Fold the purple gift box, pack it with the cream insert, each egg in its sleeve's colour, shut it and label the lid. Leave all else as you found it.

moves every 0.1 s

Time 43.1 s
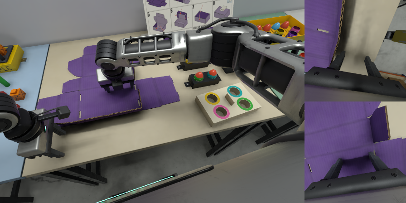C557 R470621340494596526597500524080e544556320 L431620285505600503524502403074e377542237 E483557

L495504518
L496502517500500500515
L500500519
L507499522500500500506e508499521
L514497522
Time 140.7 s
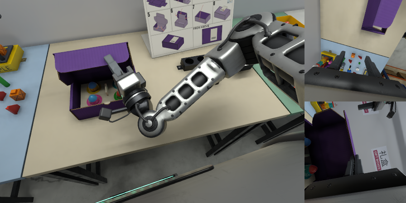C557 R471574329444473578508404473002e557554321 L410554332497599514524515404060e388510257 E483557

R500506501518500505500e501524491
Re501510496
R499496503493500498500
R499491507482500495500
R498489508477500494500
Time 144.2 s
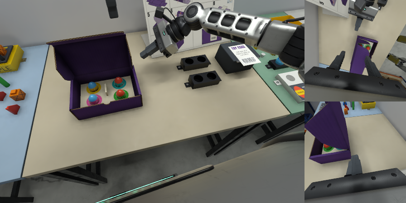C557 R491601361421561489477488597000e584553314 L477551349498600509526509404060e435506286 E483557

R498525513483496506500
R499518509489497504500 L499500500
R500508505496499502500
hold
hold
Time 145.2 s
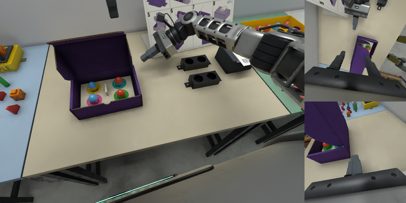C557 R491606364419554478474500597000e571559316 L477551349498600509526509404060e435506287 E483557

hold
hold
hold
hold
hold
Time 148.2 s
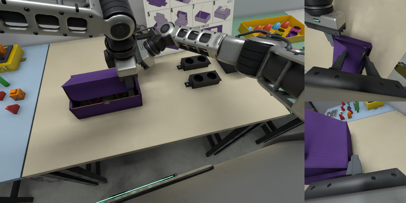C557 R471611356419554479475500597000e564562316 L482594329494597522525523406057e423519287 E483557

L500512501504500501500
L500511501504500501505
L500512502504500501500
L500510501504500501512
L500508498
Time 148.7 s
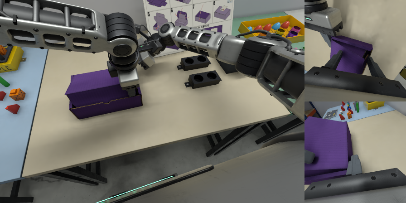C557 R471611356419554479475500597000e564562316 L483599328493596528524529407075e424521287 E483557

L501505495501500500513e501497500
L502503492e501496500
L503503490499500500500e500499500
L502505492494500499500
L502508493488500497500
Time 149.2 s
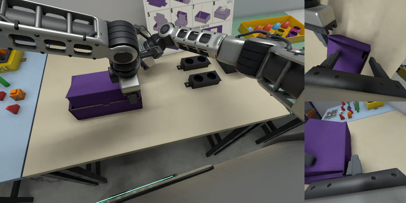C557 R471611355419554479475500597000e564562316 L484601324494597524525525406088e424521287 E483557

L501511496485500496500
L501513497487500497500
L500511499492500498500
L500507500
hold
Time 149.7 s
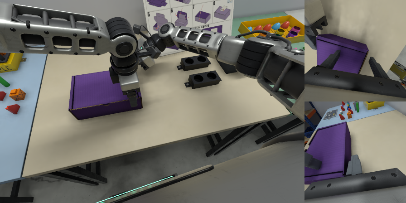C557 R471611355419554479475500597000e564562316 L484606323498600509525510404088e424527288 E483557

L500502500
hold
hold
hold
hold
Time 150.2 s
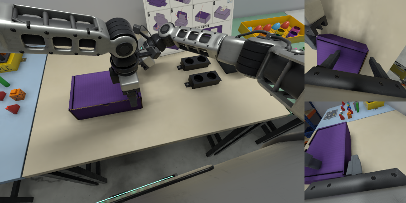C557 R471611355419554479475500597000e564562316 L484606323498600510525510404088e424527288 E483557

hold
hold
hold
hold
hold
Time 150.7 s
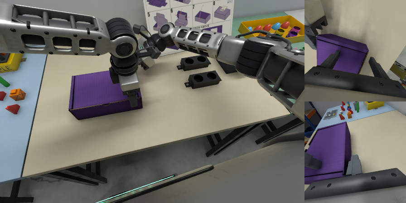C557 R471611355419554479475500597000e564562316 L484606323498600510525510404088e424527288 E483557

hold
hold
hold
hold
hold
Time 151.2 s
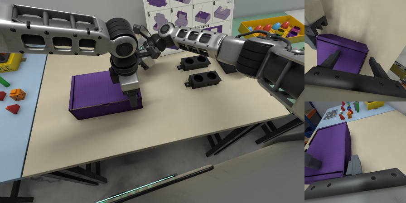C557 R471611355419554479475500597000e564562316 L484606323498600510525510404088e424527288 E483557

hold
hold
hold
R519489505500502500500 L498482498499502500500
R537479508499504500500 L494465496499504499487
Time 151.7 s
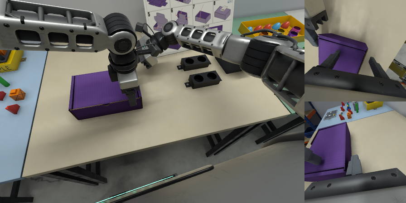C557 R477608357418555481477500597000e567562316 L483601322498600509524509403088e424525287 E483557

R544475507495506502500 L482466501500503496500
R540480503491509503510 L468481506500502494483e465491483
R537486500485513504507 L457492512500501492500e460500479
R536489496480516505509 L454497514500501491485e461505477
R535493493477518506500 L453499515500501491500
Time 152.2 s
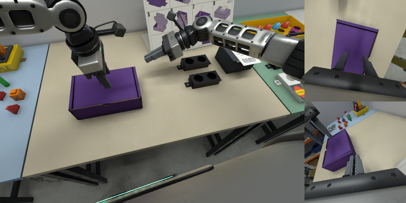C557 R497599357412545487498524597004e588558310 L464593327511599509521507403044e406522278 E483557

R533495492475519507506 L452499515499501491485
R533495493475520508500 L452498515500500491500
R534495493475520507510e531504470 L455499514500500491500
R534495493475520507500e529506467 L472499509
R534496493475520507503e527504467
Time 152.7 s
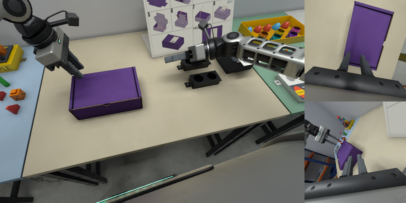C557 R515597353405531505525565572017e605560295 L444593333525596509522503402029e394527268 E483557

R535496494475520508500e525499468
R535496494474520507503e524495467 L501500500500500500500
R535497493474520507500e522492468 L500500500
R534498493475519507503e520488470
R531498494478517506500e517486475
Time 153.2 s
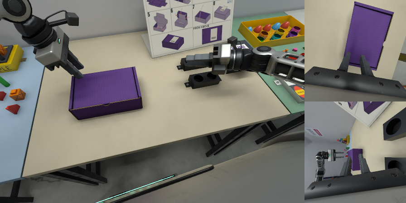C557 R534595350407526527532592523023e618556278 L444592333525596509521503402029e393528268 E483557

R527498495481515506500e515483478
R525499495482515505503e512485480
R526499495483514505500e510489478
R527500495483514505500e508493477
R531500496482514505503e507495475
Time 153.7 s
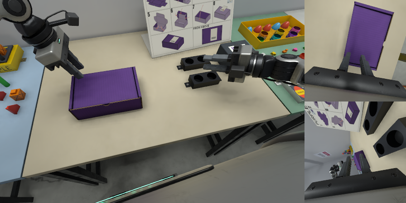C557 R548594347414529542524596484029e624549266 L444593333525596509522503402029e393528268 E483557

R536501496482514505500e506497472
R541502496483513505500e504501471
R544504497486511504500e501507472
R547506500491508502500e498513476
R549508502495505501500e494521482
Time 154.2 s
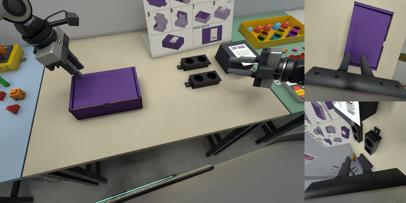C557 R571596346421535550512590457029e626551252 L444592333525596509522503402029e394527268 E483557

R550509504e491526490
R550509505e489528499
R547509509e491521510
R543509513e494511521
R532506513e496506521
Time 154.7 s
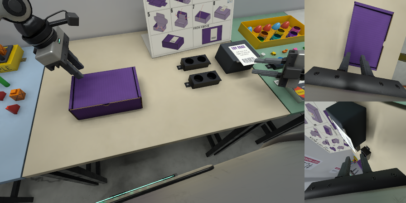C557 R596601350421535550511589456029e621562254 L444593333525597509522503402029e393528268 E483557

R515502507
hold
R500500500
hold
hold
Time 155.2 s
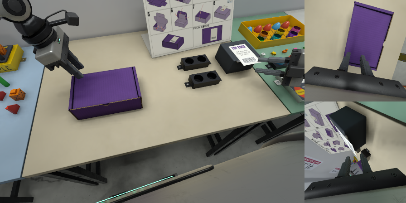C557 R598601351421535551511589456029e621563257 L444592333525597509522503402029e393527268 E483557

R498502507
R496505513500500500497
R496506517
R496505515
R497503510
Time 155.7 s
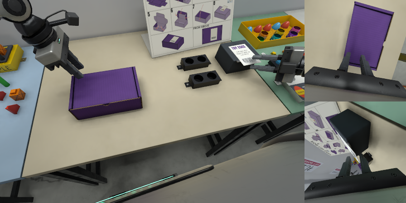C557 R596603358421535550512589456026e619564263 L444592333525597509522503402029e394527268 E483557

hold
hold
R501500499500500500495
hold
R500500500
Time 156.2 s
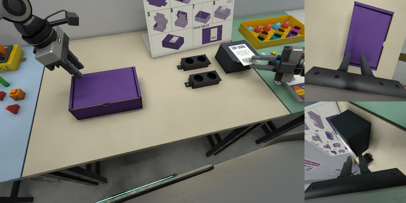C557 R596603358421535550512589456021e618565264 L444592333525597509522503402029e394527268 E483557

R500500500500500500495
hold
R500500500500500500495
hold
R500500500500500500497
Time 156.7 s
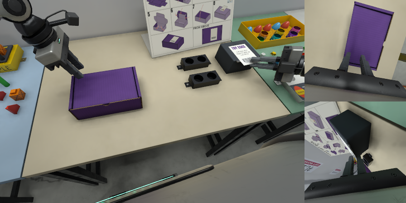C557 R596603358421535550512589456007e618565264 L444592333525597509522503402029e394527268 E483557

hold
R500501500499500500497
hold
R500508499
R500506500
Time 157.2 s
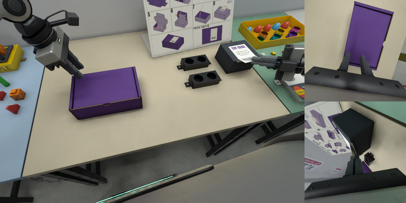C557 R596602359421533551511590458002e619565264 L444592333525596509522503402029e394527268 E483557

R499496501499500500497
R499485503501500500500
R498476506502500500500
R497471508503500500500
R494471506503500500500e506488498
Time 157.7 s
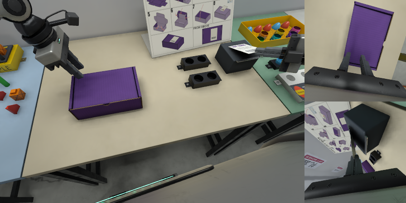C557 R595591361421531552511591461000e620562264 L444592333525597509522503402029e394527268 E483557

R489471502502500501500
R474476500
R459483501
R449491503500501500500e501498496
R446497504e501497502
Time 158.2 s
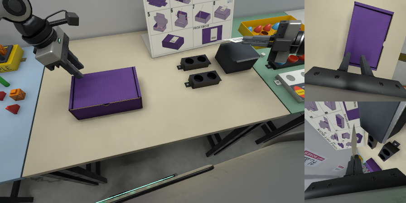C557 R576582362421531553510592462000e622559261 L444592333525597509522503402029e394528268 E483557

R445500505501501500500e500497508
R445501506e499496514
R445500506500501500500
R445500505
R445500504500501500500
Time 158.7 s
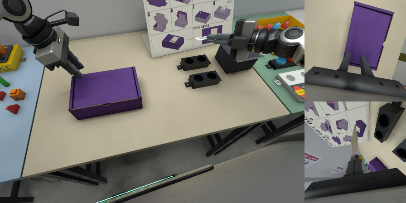C557 R546582365421530554509592462000e621556269 L444592333525597509522503402029e394527268 E483557

R447500503
R451501500500501500500
R456501497e491496524
R463501494e492494521
R470500493e493496516
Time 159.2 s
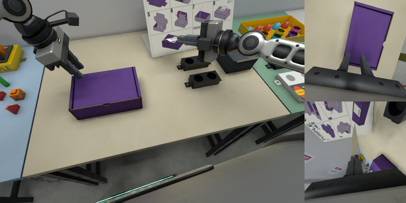C557 R523583363422530555509592462000e617554282 L444592333525597509522503402029e394527268 E483557

R475500492e493506509
R476501492
R472501488
R465501482499501500500
R459502475
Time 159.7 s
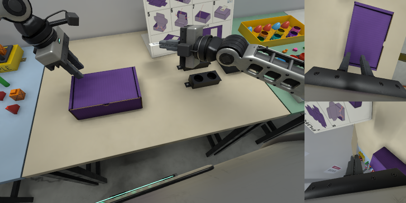C557 R507583356422531555508592461000e610566284 L444592333525597509522503402029e393527268 E483557

R457502470
R457502467499500499500
R457501466e461538490
R457501465e459534489
R458501465500500500500e457531487
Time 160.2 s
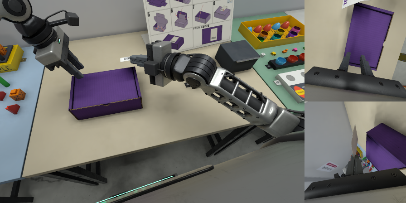C557 R484584338422532555509591460000e589589278 L444592333525597509522503402029e394527268 E483557

R457502465499500500500e455528485
R457502465e454524484
R465501471e463516485
R482500485e481507492
Re495501498
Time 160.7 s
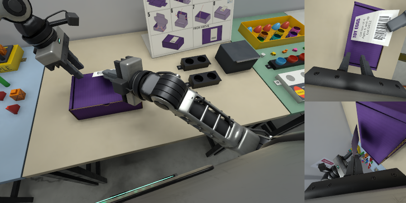C557 R468584325423532555509591459000e570599271 L444592333525597509522503402029e394527268 E483557

hold
hold
R500509500
R501517499 L503501501500500500493
R502520495 L517505504
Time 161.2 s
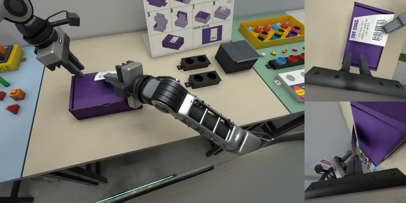C557 R468589325423532554509591459000e571600269 L445593334525597509522503402022e394528268 E483557

R502518492 L532509509500500500492
R502518491 L540512511e525505523
R502519492 L539513511500500500495e526504522
R501520493502500500500 L532513509
R501518495503500500500e505501487 L524514507
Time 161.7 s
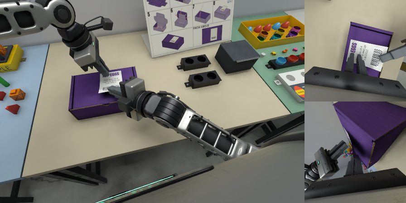C557 R469599320422531555509591461000e574601261 L464599339525597508521503402009e406530278 E483557

R500511497e504500493 L513516504
R500504499501500500500e502500498 L505516501
Re501500500 L500511500
hold
hold
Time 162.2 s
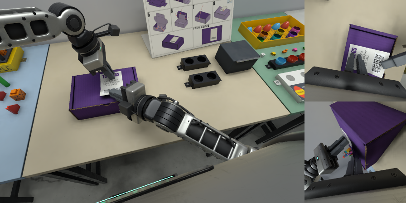C557 R469601320422530555509592462000e575601259 L466604340525597509522503402009e409533280 E483557

hold
R500499500500500500510
R500498500500500500512
R500497499
R500497498
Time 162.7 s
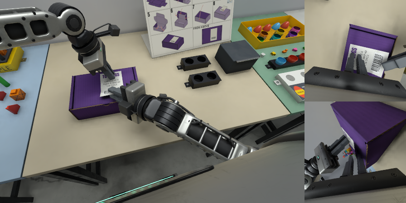C557 R469600320422530555509592462012e575601259 L466604340525597509521503402009e409533281 E483557

R502498494
R503499488
R506499485
R509496488499500500513 L500503500
R522490502 L500498498
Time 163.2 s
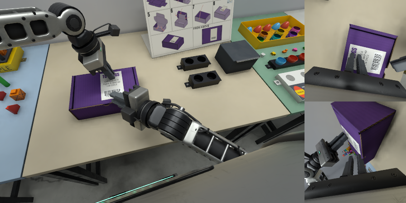C557 R472598314422531555509592461025e577600254 L466603340525597509521503402009e409533280 E483557

R536485518498500500525e537483522 L501492495
R543485528497500500500e545474532 L504492484
R543488531496500499511e546467532 L506498474
R542490533495500499500e544462529 L504508479
R543491533495500499512e543456526 L501512490
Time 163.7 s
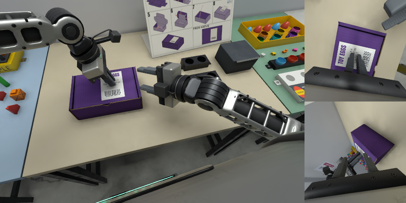C557 R495591329423535553510589455060e599586268 L468604331525597509522503402009e405531278 E483557

R543492534495500499500e541450523 L501510497
R540492531496500499500e535449519 L500504499
R525494520e520467511 L500498498
R509498508e507488503 L501492494
Re500499500 L504492482
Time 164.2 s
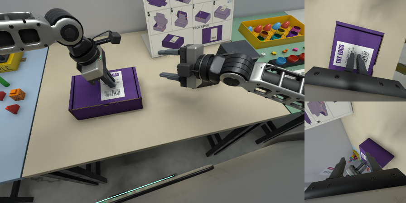C557 R508589339423538551511587451060e613567276 L468602329525597509521503402009e404531277 E483557

L506498472
L505508478
L502513491
L501510497
hold
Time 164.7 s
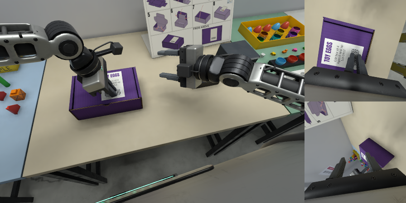C557 R508589340423538551511587451060e613567276 L470604322525596509522504402009e401531275 E483557

hold
hold
L497485498499500500506
L492467497499499500520e491480492
L478463496499497500500
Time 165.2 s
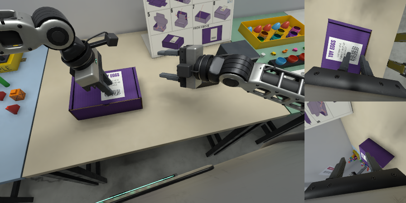C557 R508589339423538551511587451060e613567276 L468596321525597509523503403029e399527273 E483557

L463473492498496501514
R500500500 L453480490497495501500
L450483489497495501513
L450483488497495501500e476491466
L449484488497494502514
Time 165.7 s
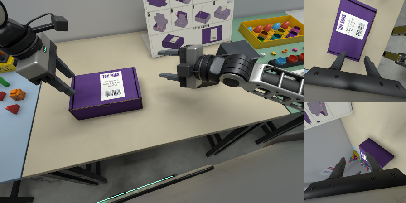C557 R508589339423538551511587451060e613567276 L443585315522597507532499405069e386522258 E483557

L449484489497494502500
L453485490497495501500
L471491493
L490497497
L500500500500499501500
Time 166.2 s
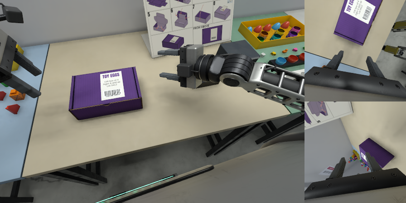C557 R508589339423538551511587451060e613567276 L427580311521598505537497407070e380521246 E483557

hold
L500500500500500500500
hold
hold
hold
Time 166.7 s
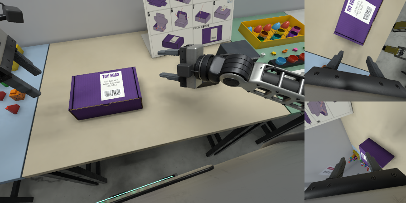C557 R508589339423538551511587451060e613567276 L427580311520598505538497407070e380521246 E483557

hold
hold
hold
hold
hold
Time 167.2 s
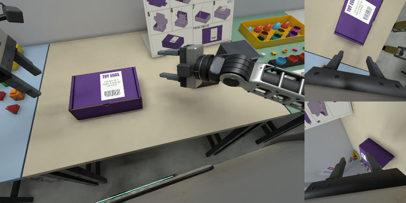C557 R508589339423538551511587451060e613567276 L427580311520598505538497407070e380521246 E483557

done
